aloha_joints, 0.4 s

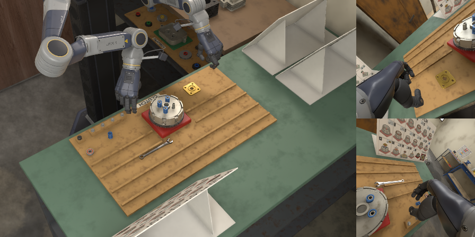R joints 27 78 -114 112 44 -102 139, 409 -149 131, 2 -1 -100, 68 -74 2, 25, tips 15 27 124, 24 67 125, 6 67 125, -10 40 66, -21 39 59. L joints -21 -18 23 125 6 -70 1, 375 218 102, 3 0 -100, -100 0 -3, 23, tips 16 -21 106, 17 -73 107, 6 -43 74, -10 -40 67, -21 -39 60. Torso joints 632. Base. Camera 1306 -699 1303, -49 42 -76, 61 79 3
[-0.370, -0.312, 0.405, 2.183, 0.111, -1.214, 0.026, 0.23, 0.016, -0.021, 0.106, 0.017, -0.073, 0.107, 0.006, -0.043, 0.074, -0.010, -0.040, 0.067, -0.021, -0.039, 0.060, 0.476, 1.360, -1.989, 1.947, 0.762, -1.774, 2.424, 0.26, 0.015, 0.027, 0.124, 0.024, 0.067, 0.125, 0.006, 0.067, 0.125, -0.010, 0.040, 0.066, -0.021, 0.039, 0.059, 0.632, 0.000, 0.000, 0.000]

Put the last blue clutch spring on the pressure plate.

[-0.370, -0.311, 0.405, 2.182, 0.110, -1.214, 0.026, 0.24, 0.017, -0.020, 0.106, 0.017, -0.073, 0.107, 0.006, -0.043, 0.074, -0.010, -0.040, 0.066, -0.021, -0.039, 0.060, 0.777, 1.326, -2.210, 1.975, 0.566, -1.573, 2.384, 0.26, 0.015, 0.027, 0.124, 0.024, 0.067, 0.125, 0.007, 0.067, 0.125, -0.010, 0.040, 0.065, -0.021, 0.039, 0.059, 0.632, 0.000, 0.000, 0.000]
